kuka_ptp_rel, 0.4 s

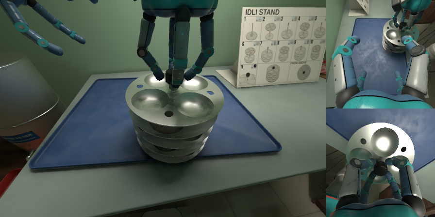R joints 84 32 -70 115 88 -93 -166, 334 -46 178, 1 -1 -100, -8 -100 1, 33, tips 0 -23 123, 23 0 123, 0 23 123, -23 0 123. L joints 74 69 -72 108 -47 46 -101, 438 131 242, -2 -78 -62, -72 -42 56, 114, tips 0 64 123, 63 0 123, 0 -64 123, -64 0 123. Torso joints 488. Base. Head -6 42. Camera 160 -9 258, 74 -8 -67, -10 -99 0

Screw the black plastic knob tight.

R: GRIP(13.9)
R: SET_thumb({thumb_x 0.0, thumb_y 5.2, thumb_z -0.7})
R: SET_index({index_x -5.2, index_y 0.0, index_z -1.9})
R: SET_middle({middle_x 0.0, middle_y -3.1, middle_z -1.0})
R: SET_ring({ring_x 4.4, ring_y 0.0, ring_z -1.7})
L: GRIP(113.4)
